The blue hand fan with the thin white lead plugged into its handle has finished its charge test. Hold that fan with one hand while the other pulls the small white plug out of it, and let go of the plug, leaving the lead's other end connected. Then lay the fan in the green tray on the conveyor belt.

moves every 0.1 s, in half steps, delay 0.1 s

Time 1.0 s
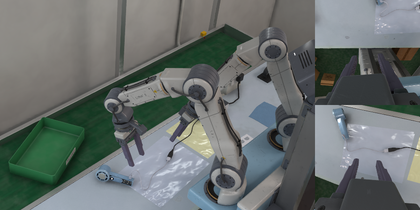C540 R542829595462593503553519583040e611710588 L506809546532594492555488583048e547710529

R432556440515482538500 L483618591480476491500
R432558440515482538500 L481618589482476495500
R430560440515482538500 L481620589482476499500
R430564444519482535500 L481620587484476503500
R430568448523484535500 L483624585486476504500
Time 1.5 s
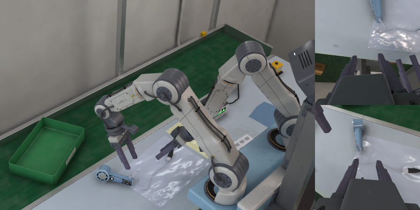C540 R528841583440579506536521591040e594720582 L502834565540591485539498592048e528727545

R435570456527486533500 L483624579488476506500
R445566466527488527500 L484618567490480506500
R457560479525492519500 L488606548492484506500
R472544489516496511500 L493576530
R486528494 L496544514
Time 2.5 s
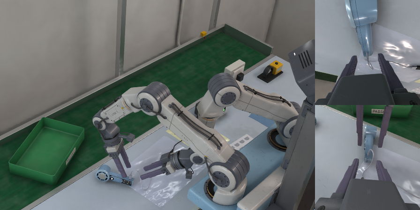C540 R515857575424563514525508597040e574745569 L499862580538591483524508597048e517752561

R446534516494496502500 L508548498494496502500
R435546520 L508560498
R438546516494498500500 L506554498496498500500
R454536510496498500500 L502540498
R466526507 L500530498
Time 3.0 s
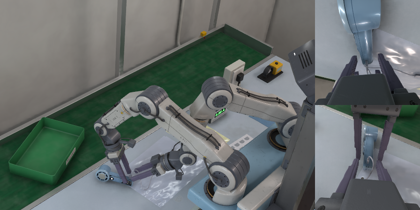C540 R504864578423563511523511597040e570752573 L500871579538590481522511597048e516758563

R482514503 L500518498
hold
hold
R500500500 L500500500500500502460
L500500500500500502460
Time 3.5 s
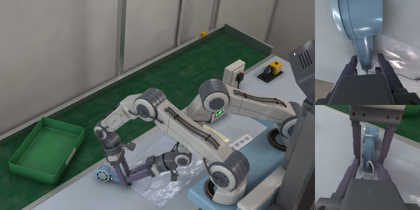C540 R501867578423563510522512597040e568755574 L500874579538590481523511597048e515761564

L500500500500500500460
R500500500 L500500500500500500490
L500500500500500500490
L500500500500500500490
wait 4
R500500500500500500460
hold
hold
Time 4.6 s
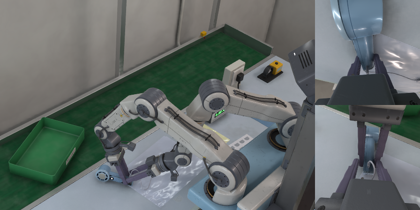C540 R501867578423563510522512597035e568756574 L500874579538591481522511597028e515761564

hold
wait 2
R500494498
R502486498
R502478500
R502472500
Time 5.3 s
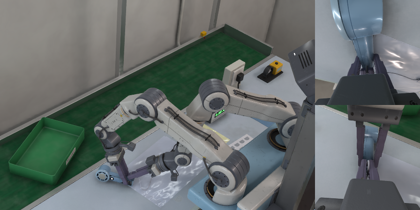C540 R501867579423564510523512597005e568755574 L500874579538590480523512597028e515761564

R500466500
R500462500
R500458502
R502456502
R506472502
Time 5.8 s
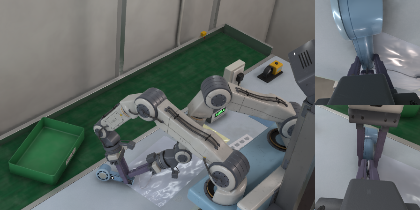C540 R501862579423563510522512597005e570751575 L500873579539590480523511597028e515761563

hold
hold
R500498500
hold
hold
R516504509504500492500
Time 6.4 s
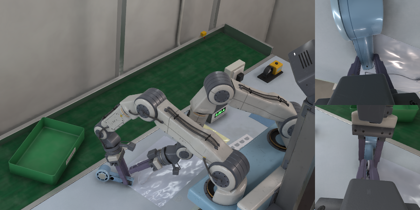C540 R502859579423563510522512597005e571748575 L500874579538590481523511597028e515761564

R531508519505498484500
R545524529507498476500
R549538532507498474500
R549554530507498474500
R545560527507500476500 L498494500500502502500
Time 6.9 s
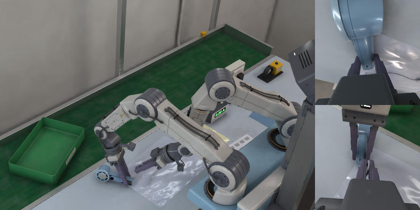C540 R509863584432572512522505597005e572746577 L500874579538590481523511597028e515761564

R535554521505500482500 L488462500502508504500
R524542513504500488527 L474428501502520510500
R514524508 L444408504507544520500
L416408507509568530500
R502504502500500498500 L392426508509584536500
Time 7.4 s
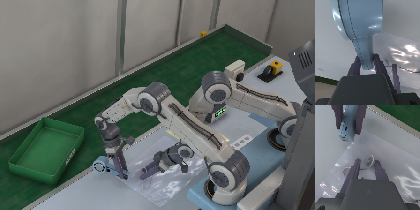C540 R515872587439578514522500597032e570750579 L495863579529593478536511593028e518754563

R502496500 L384444508507592536500
R514478498 L378464510503594534500
R530456497 L378474514499596534500
R550432502 L376482514495596532500
R560416514 L374486516491598530500
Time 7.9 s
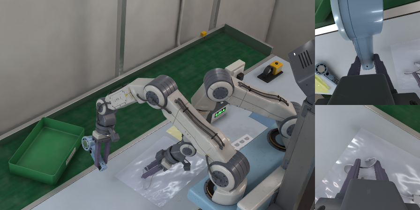C540 R518868587440579514522500597032e571748579 L470854581489596475582523553028e522746562

R569408534 L370490516487598528500
R570408552 L366494516485598527500
R568416574 L359496519481596525500
R561428584 L351500519479594525500
R542452567 L341504519477586525500
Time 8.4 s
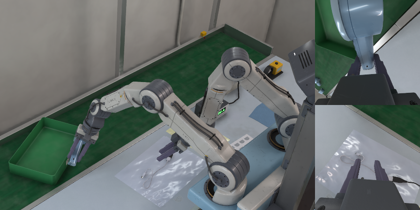C540 R532850596440579514522500597032e584730585 L443852585457589485590541486028e519750561

L341510519477576525500
R508492514 L354514517483558521500
L378518514490538514500
L420512509496520510500
R500500500
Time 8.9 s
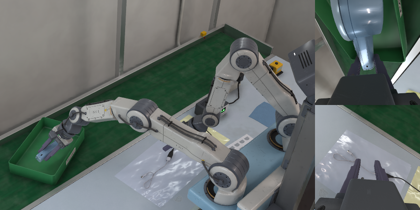C540 R536846603440579514522500597032e590724592 L414854589441581496568547444028e510769558

hold
hold
hold
hold
L502526500502500498500
L502552500
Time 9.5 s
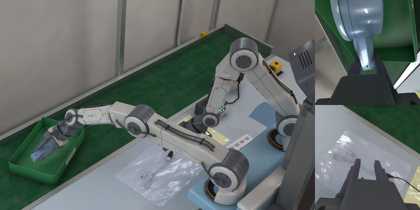C540 R536846603440579514522500597032e590724592 L411855589440580497566548442028e508775558

L502572500502500496500
L500572500
L500560500
L500550500
L500536502
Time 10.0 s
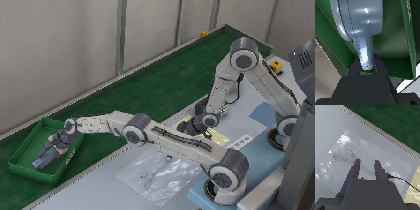C540 R536846603440579514522500597032e590724592 L411867589441581498567547443028e507786558

L500526502
hold
L502506500
hold
hold
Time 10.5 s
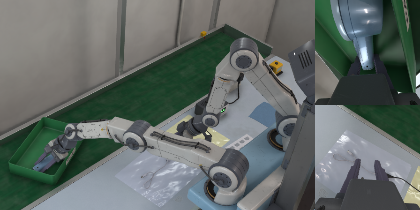C540 R536846603440579514522500597032e590724592 L411873589441581498567547443028e507792558

hold
L500500500500500500514
hold
hold
hold
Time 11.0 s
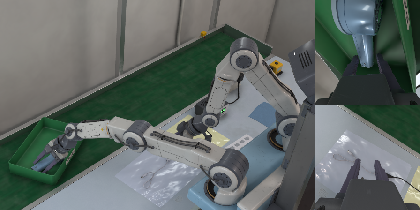C540 R536846603440579514522500597032e590724592 L411872589441581498567548443042e507792558

L502498498
L512476494
L526448487
L539414483
L551396478
L555388476
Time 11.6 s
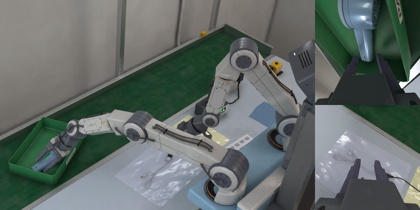C540 R536846603440579514522500597032e590724592 L414866587441581498567548443042e508778558

L553392476
L539424483
L522460489
hold
hold
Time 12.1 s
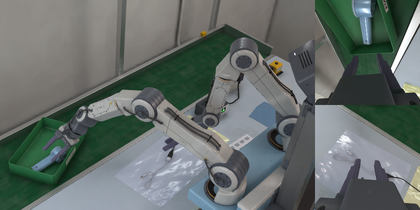C540 R536846603440579514522500597032e590724592 L423847584441581498567548443042e513754555

hold
hold
hold
hold
hold
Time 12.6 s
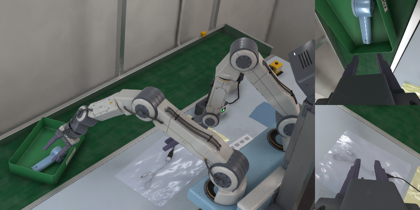C540 R536846603440579514522500597032e590724592 L423847583441581498567547443042e513753555

hold
hold
hold
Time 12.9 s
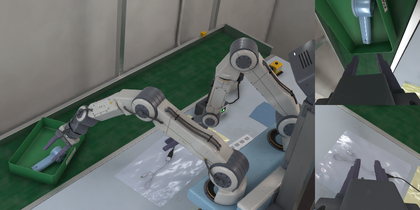C540 R536846603440579514522500597032e590724592 L423847583441581498567547443042e513753555

hold
hold
hold
hold
hold
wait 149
done
